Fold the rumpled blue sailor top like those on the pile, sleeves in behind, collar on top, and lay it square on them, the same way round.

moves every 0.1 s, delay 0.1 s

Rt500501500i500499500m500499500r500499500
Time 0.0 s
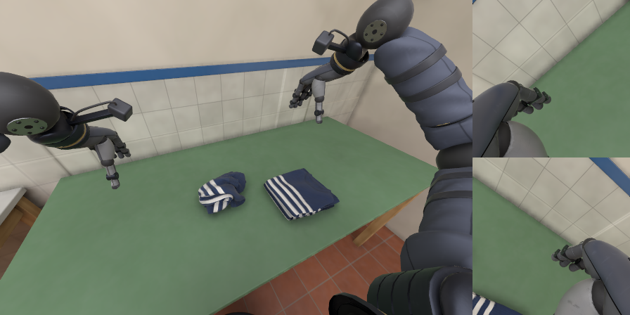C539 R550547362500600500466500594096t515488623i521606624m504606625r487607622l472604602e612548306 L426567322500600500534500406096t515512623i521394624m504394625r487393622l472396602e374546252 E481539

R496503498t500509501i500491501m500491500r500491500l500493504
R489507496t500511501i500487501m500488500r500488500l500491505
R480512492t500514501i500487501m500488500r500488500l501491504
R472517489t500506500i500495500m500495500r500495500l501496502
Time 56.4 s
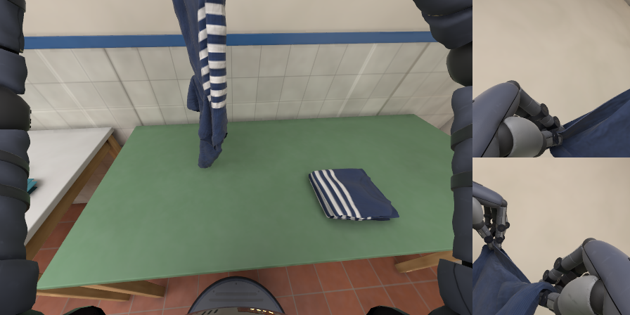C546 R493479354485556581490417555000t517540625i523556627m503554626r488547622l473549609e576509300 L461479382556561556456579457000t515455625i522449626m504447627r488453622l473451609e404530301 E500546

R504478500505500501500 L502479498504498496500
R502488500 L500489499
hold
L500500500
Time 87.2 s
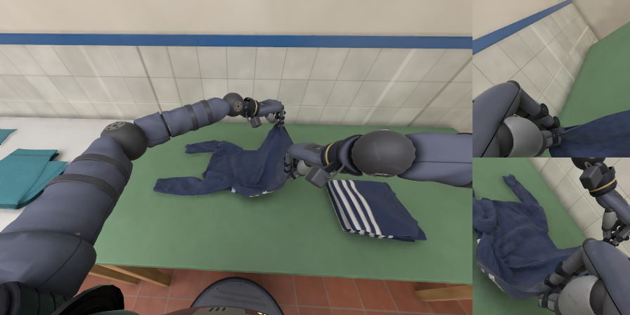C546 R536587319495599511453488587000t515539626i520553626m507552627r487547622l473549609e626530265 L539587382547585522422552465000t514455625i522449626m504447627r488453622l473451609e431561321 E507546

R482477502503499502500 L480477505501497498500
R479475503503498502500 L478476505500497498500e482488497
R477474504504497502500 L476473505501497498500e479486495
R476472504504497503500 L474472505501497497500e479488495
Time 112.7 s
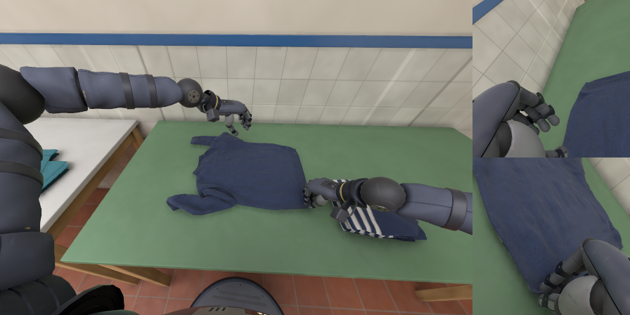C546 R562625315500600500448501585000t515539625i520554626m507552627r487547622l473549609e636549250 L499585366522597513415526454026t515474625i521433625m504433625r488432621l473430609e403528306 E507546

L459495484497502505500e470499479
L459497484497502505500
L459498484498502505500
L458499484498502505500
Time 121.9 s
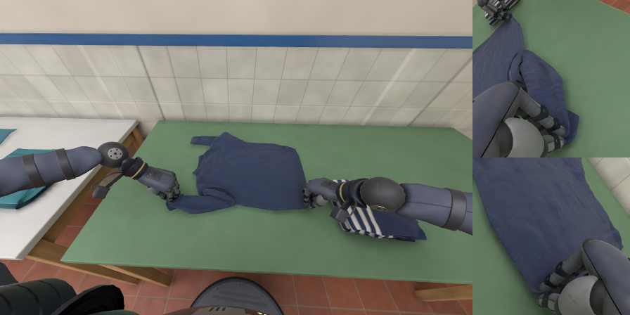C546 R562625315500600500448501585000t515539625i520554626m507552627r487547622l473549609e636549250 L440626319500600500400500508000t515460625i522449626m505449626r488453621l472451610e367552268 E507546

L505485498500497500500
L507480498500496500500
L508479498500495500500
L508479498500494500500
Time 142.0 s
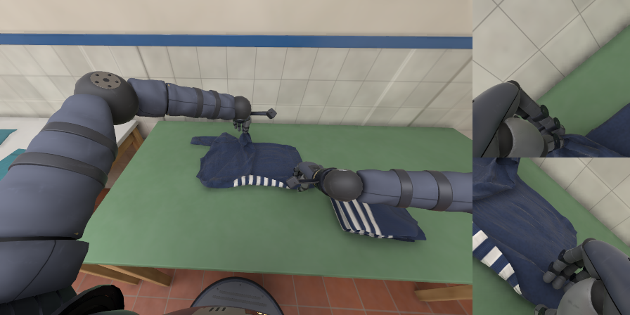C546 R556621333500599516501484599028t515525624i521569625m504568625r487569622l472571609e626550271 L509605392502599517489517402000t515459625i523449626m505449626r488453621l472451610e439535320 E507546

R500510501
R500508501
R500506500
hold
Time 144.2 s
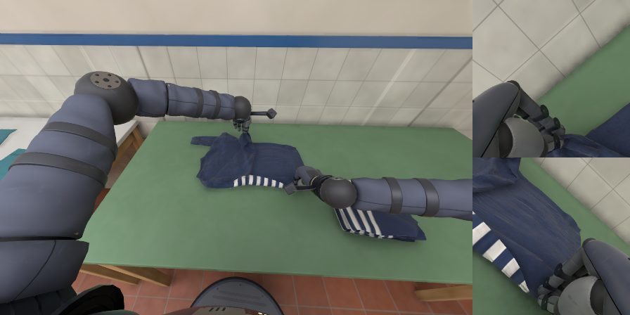C546 R556626333500599517501483599000t515538625i521548625m504548625r488547622l473550609e626552272 L509605392502599517489517402000t515459625i523449626m505449626r488453621l472451610e439535320 E507546

Rt500508499m500499500
Rt500509499
Rt502515494i499493497m500497498
Rt503527488i498487494m501493496
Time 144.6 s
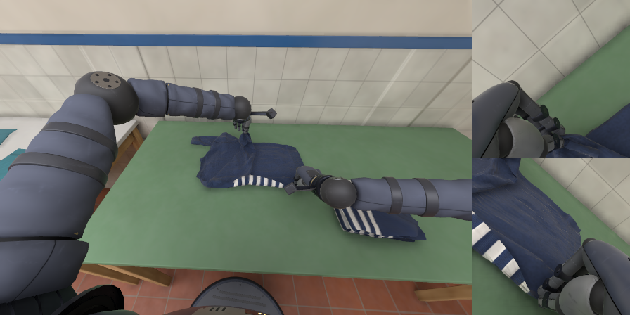C546 R556626333500599517501483599000t514540626i521548625m504548626r488547622l472549609e626552272 L509605392502599517489517402000t515459625i523449626m505449626r488453621l472451610e439535320 E507546

Rt505538481i497482491m501490494
hold
Rt505535483i496484492
Rm500490495
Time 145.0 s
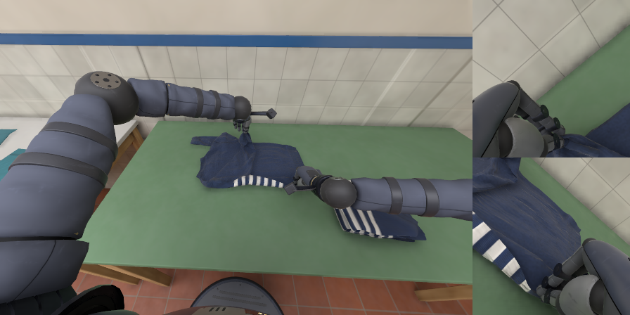C546 R556626333500599517501483599000t514546624i522549625m505548626r488547622l472549609e626552272 L509605392502599517489517402000t515459625i523449626m505449626r488453621l472451610e439535320 E507546

hold
hold
R500498500
R499495501
R499491501e500493500
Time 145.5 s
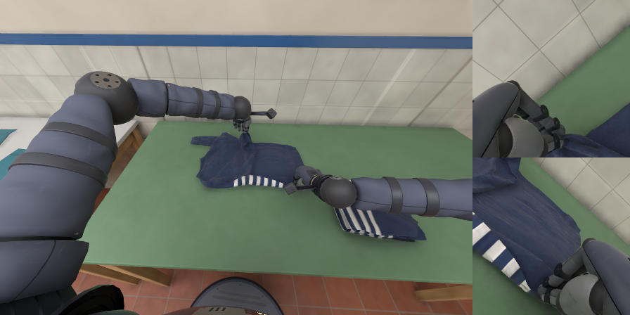C546 R556625333500599517501483599000t514545624i522549625m506549626r488547622l472549609e626552272 L509605392502599517489517402000t515459625i523449626m505449626r488453621l472451610e439535320 E507546

R499489501e501491499
R500489501e501493498
R500489502e501495498
R500491502501500500500t501498500i499501500m498502499r500504500l500504500e500496499
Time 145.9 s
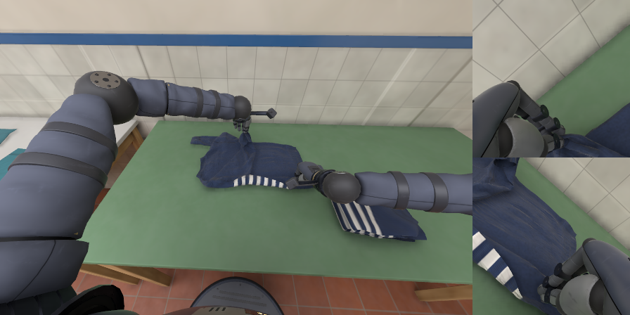C546 R556619334500599517501483599000t514545624i522549625m506549626r488547622l472549609e626548272 L509604392502599517489517402000t515459625i523449626m505449626r488453621l472451610e439535320 E507546

R500494501e499496500
R500497500
Rt502509496i500495498m500498499
Rm500498499
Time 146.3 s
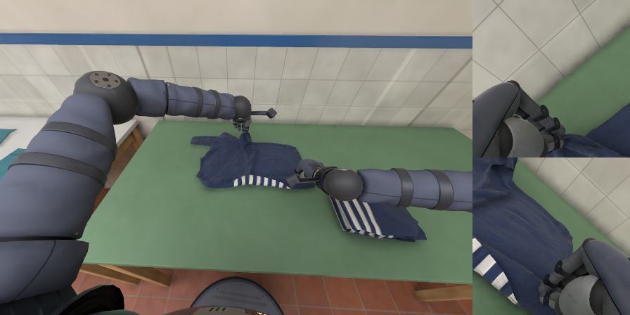C546 R556618334500598518501482598000t514543624i522551626m504550625r488551622l472553609e626547271 L509604392502599517489517402000t515459625i523449626m505449626r488453621l472451610e439535320 E507546

Rt501503499i500498499m500499500
hold
Rt501503499
hold
R500501500499500500500t501500499i500501500m500502500r499503500l500503500
R500502499498500500500t501490500i501509501m500508500r499510500l500508500
R500504498498500500500t500482500i501515501m500516500r500514500l499514500
R500505498497500500500t500483500i500515500m500515500r501511500l500511500
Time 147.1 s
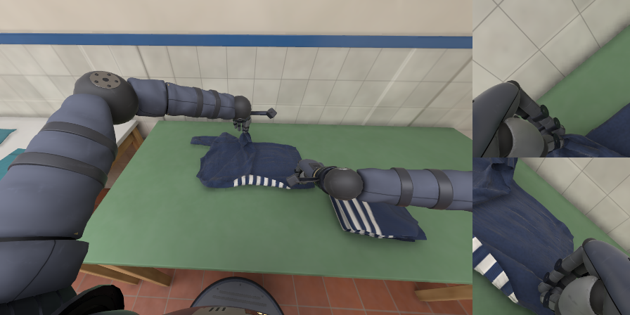C546 R556619334500599516501484599001t515539624i522556626m504555625r487557622l472558609e626547272 L509604392502599517489517402000t515459625i523449626m505449626r488453621l472451610e439535320 E507546

R500506498496500500500t500489500m500511500r500509500l500510500
R500507498497500500500l501506500
R500508498498500500500t501499501i499501500
R500508499
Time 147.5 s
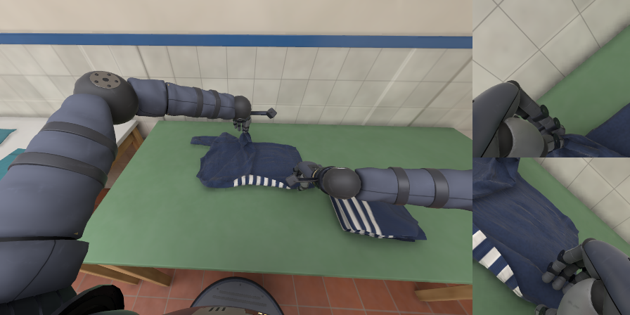C546 R556622333500599511501489599028t514525624i522568626m504568625r487568622l472570609e625548272 L509604392502599517489517402000t515459625i523449626m505449626r488453621l472451610e439535320 E507546

R500509500499500500500
R500510500
R499508500
R499506499
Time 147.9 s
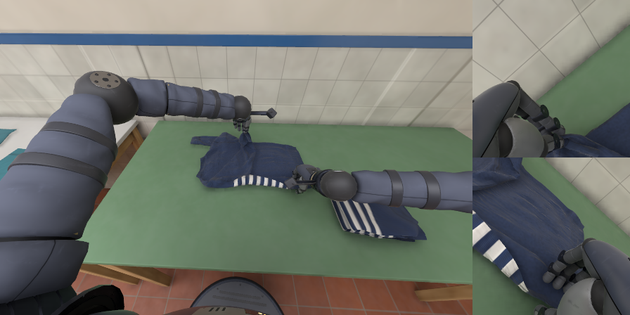C546 R556626333500599510501490599029t515525625i521568626m504568625r487568622l473571609e625550274 L509604392502599517489517402000t515459625i523449626m505449626r488453621l472451610e439535320 E507546

R500504499
hold
Ri500500499
hold
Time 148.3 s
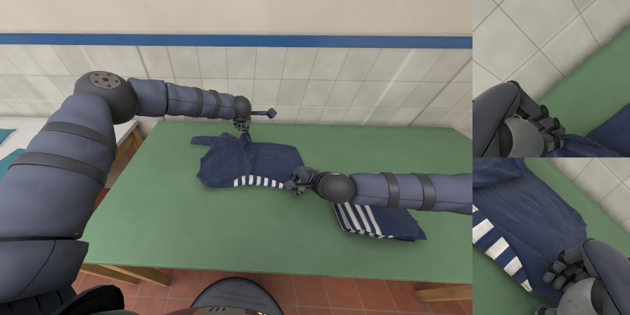C546 R556627333500599510501490599028t515525625i521568625m504568625r487568622l473571609e625551274 L509604392502599517489517402000t515459625i523449626m505449626r488453621l472451610e439535320 E507546

Rt500500499
Rt500506500i500496500m500496500r500495500l500496500
Ri500497501m500495500r500494500l500495500
Rt500505500i500497500m500495500r500494500l500495500
Rt500505500i500495500m500495500r500494500l500495500
Rt500505500i500494500m500495500r500494500l500495500
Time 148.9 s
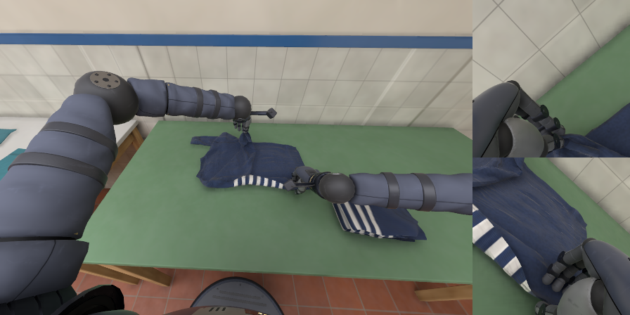C546 R556627333500599510501490599019t515530625i521565625m504563625r487562622l473566609e625551274 L509604392502599517489517402000t515459625i523449626m505449626r488453621l472451610e439535320 E507546

Rt500505500m500495500r500494500l500495500
Rt500505500i500495500m500495500r500494499l500495500
Rt500506500i500494500m500495500r500494499l500495500
Ri500494500m500495500r500494500l500495500
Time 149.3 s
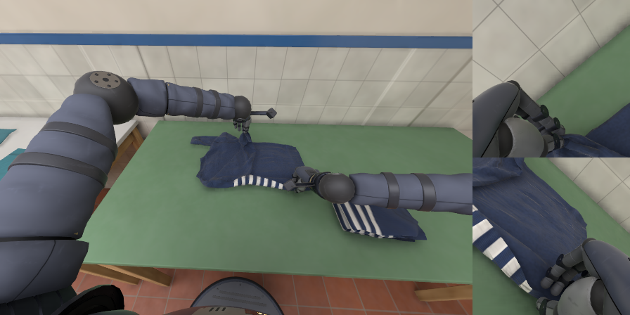C546 R556627333500599510501490599009t515535625i521559626m504558625r487556622l472560609e625551274 L509604392502599517489517402000t515459625i523449626m505449626r488453621l472451610e439535320 E507546

Rt500506500i500494500m500495500r500495500l500494500
Rt500507500i500494500m500494500r500495500l500494500
Rt500507500i500493499m500494500l500494500
Rt500508499i500493498m500494500l500495500
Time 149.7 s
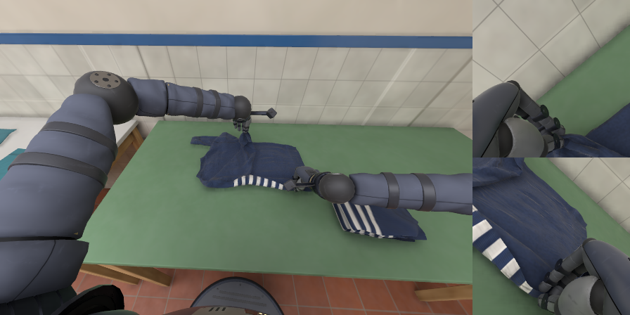C546 R556627333500599510501490599000t515540626i521554627m504551626r487549622l472553609e625551274 L509604392502599517489517402000t515459625i523449626m505449626r488453621l472451610e439535320 E507546

Rt500511496i499492497m501497498
Rt502526490i498485494m501492496
Rt504537483i497479491m501489494
Rt505539482i497478490m501488494
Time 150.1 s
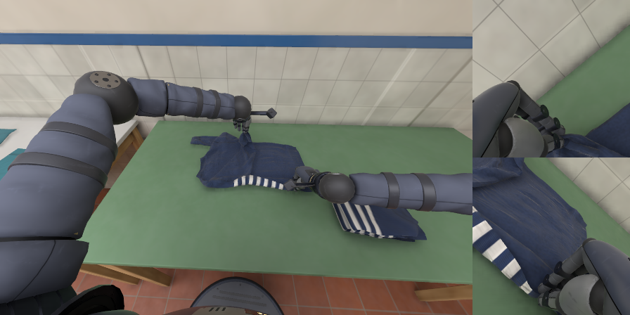C546 R556627333500599510501490599000t515541626i522551626m504550626r487547621l472549609e625551274 L509604392502599517489517402000t515459625i523449626m505449626r488453621l472451610e439535320 E507546

Rt505537482
Rt506537482
hold
hold
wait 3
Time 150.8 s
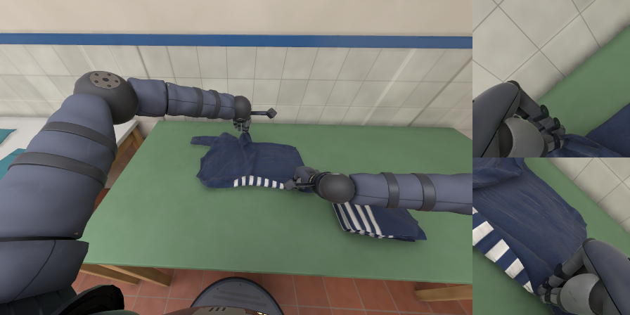C546 R556627333500599510501490599000t513544625i522549625m502549626r487547621l472549609e625551274 L509604392502599517489517402000t515459625i523449626m505449626r488453621l472451610e439535320 E507546

hold
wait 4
R500500500
R500498501
R500495502
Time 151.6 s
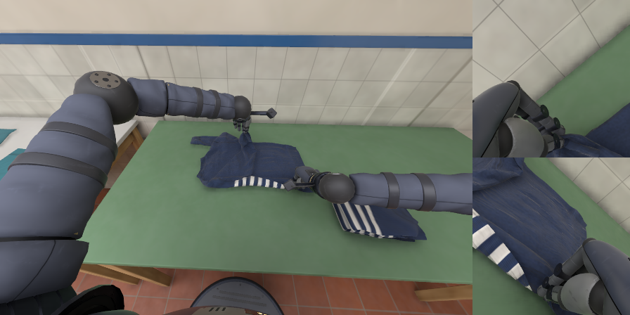C546 R556626333500599510501490599000t512548624i522548625m502550627r487547621l472549609e625550274 L509604392502599517489517402000t515459625i523449626m505449626r488453621l472451610e439535320 E507546

R500491502
R500488502
R500487502500499500500t507531484
R500487502
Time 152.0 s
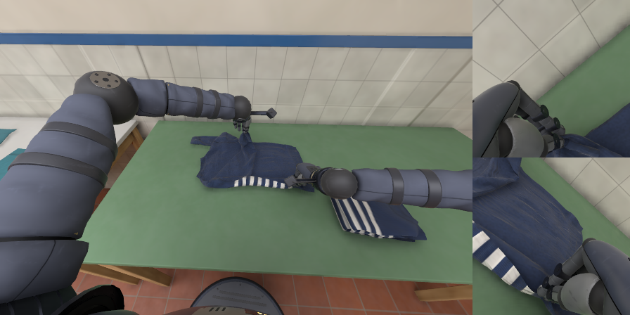C546 R556622334500599510501490599000t512548624i522548625m502550627r487547621l472549609e625548273 L509604392502599517489517402000t515459625i523449626m505449626r488453621l472451610e439535320 E507546

R500490502
R500493501
R500496501
hold
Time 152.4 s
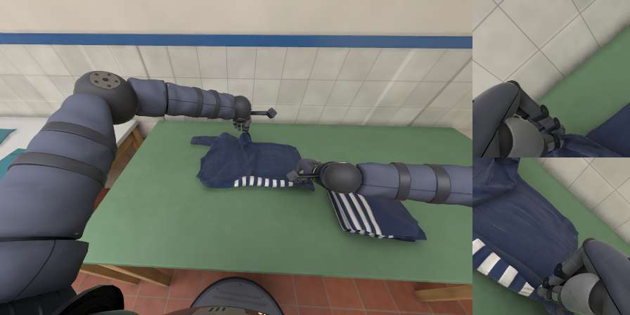C546 R556619335500599510500490599000t512548624i522548625m502550627r487547621l472549609e625546272 L509604392502599517489517402000t515459625i523449626m505449626r488453621l472451610e439535320 E507546

hold
hold
R499501496
R499502493499499500500
R498502490498499500500
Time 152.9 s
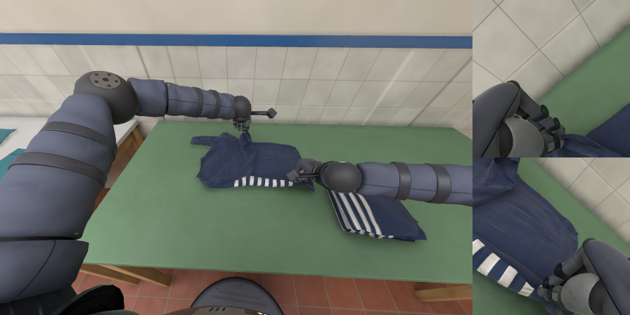C546 R555619334500600510500490600000t512548624i522548625m502550627r487547621l472549609e626546272 L509604392502599517489517402000t515459625i523449626m505449626r488453621l472451610e439535320 E507546

R497503487498499500500e502497498
R497504485497498500500
R497503485497498500500
R497503486497498500500
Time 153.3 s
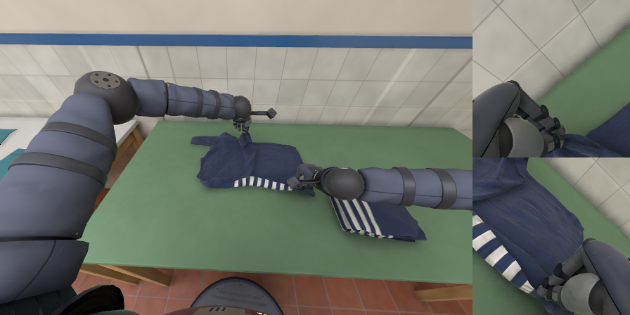C546 R555620328500600506498494600000t512548624i522548625m502550627r487547621l472549609e626546271 L509604392502599517489517402000t515459625i523449626m505449626r488453621l472451610e439535320 E507546

R497504486497498500500
R497504486497498500500
R497503486497499500500
R498502488498499500500
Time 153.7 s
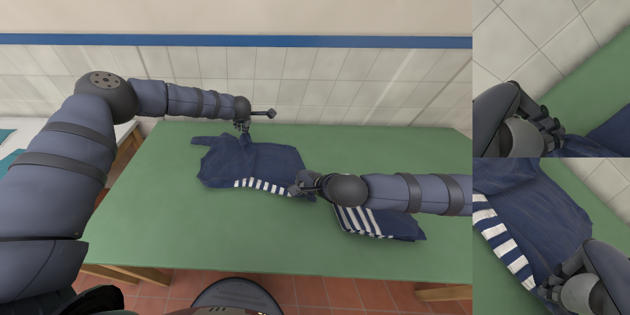C546 R553622322500600502495498600000t512548624i522548625m502550627r487547621l472549609e627547270 L509604392502599517489517402000t515459625i523449626m505449626r488453621l472451610e439535320 E507546

R498502491
R499501496499500500500
hold
R500500500
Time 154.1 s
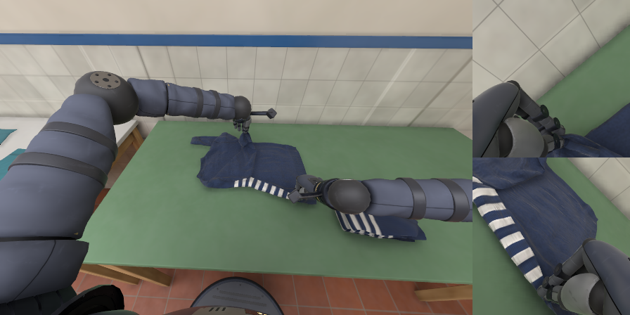C546 R553623319500600500494500600000t512549624i522548625m502550627r487547621l472549609e627547270 L509604392502599517489517402000t515459625i523449626m505449626r488453621l472451610e439535320 E507546

hold
hold
R501499503498499500500
R502498507497498499500
R503497511495497499500
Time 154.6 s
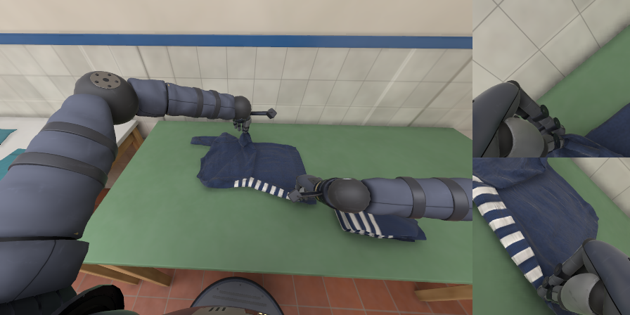C546 R553622319500600498493502600000t512549624i522548625m502550627r487547621l472549609e627546270 L509604392502599517489517402000t515459625i523449626m505449626r488453621l472451610e439535320 E507546

R503496513493496499500
R504496515493496499500
R504496515493496499500
R504497515492496499500e493488508
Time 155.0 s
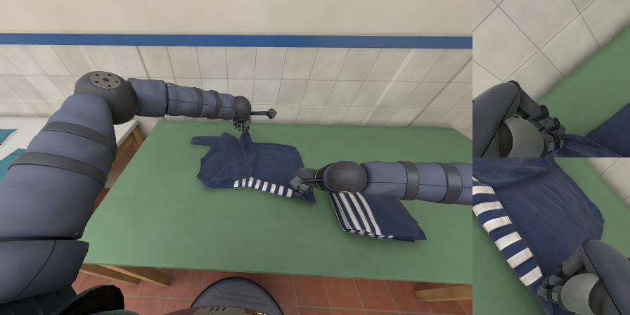C546 R555621325502599489488512599000t512549624i522548625m502550627r487547621l472549609e625542272 L509604392502599517489517402000t515459625i523449626m505449626r488453621l472451610e439535320 E507546

R504497515493497499500e492489509
R503498515493497499500
R503499515492497499500
R503500516492497499500
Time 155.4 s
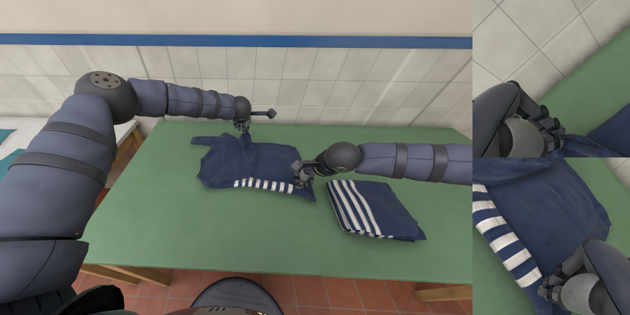C546 R556620331505597477483523596000t512549624i522548625m502550627r487547621l472549609e621539277 L509604392502599517489517402000t515459625i523449626m505449626r488453621l472451610e439535320 E507546

R503501516493496499500
R503501515493497498500
R503501515493498498500
R502502515494498499500
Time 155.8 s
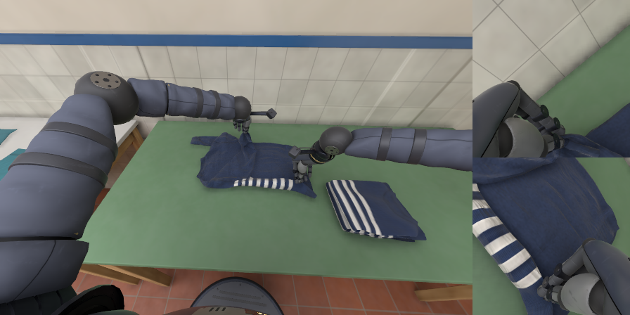C546 R558620337508594468480533592000t512549624i522548625m502550627r487547621l472549609e617538281 L509604392502599517489517402000t515459625i523449626m505449626r488453621l472451610e439535320 E507546

R502503515494498499500
R502504514494499498500
R502504514495500498500
R502504511496501499500
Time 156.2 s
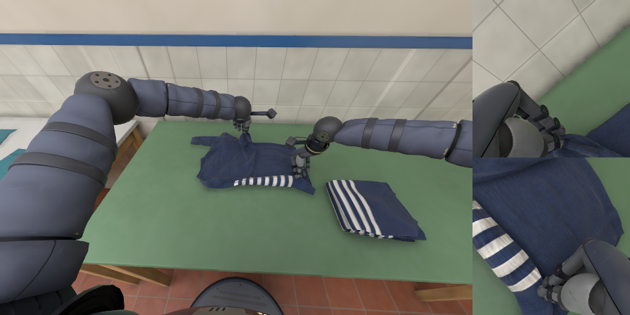C546 R558622343511590458478543587000t512549624i522548625m502550627r487547621l472549609e611541288 L509604392502599517489517402000t515459625i523449626m505449626r488453621l472451610e439535320 E507546

R501503508497500500500
hold
R500500501
hold
